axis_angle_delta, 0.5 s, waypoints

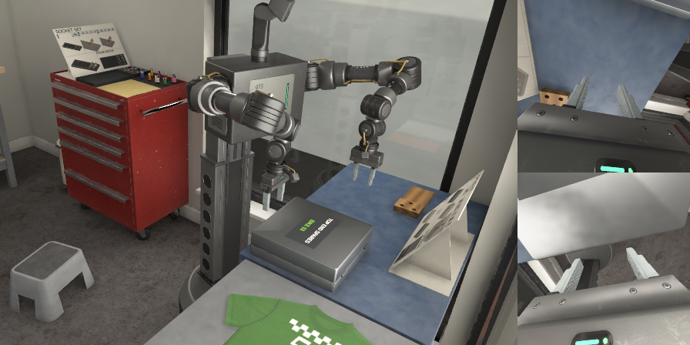R 331 -136 128, 0 0 -100, 27 -96 0, 80. L 439 217 162, 0 0 -100, -96 -27 0, 50. Base. Camera 1278 -1064 916, -66 60 -45, 64 76 7

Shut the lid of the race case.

right position: -0.9 -0.2 5.3; rotation: 0.54 0.78 0.31 0.1
left position: 0.0 0.0 0.0
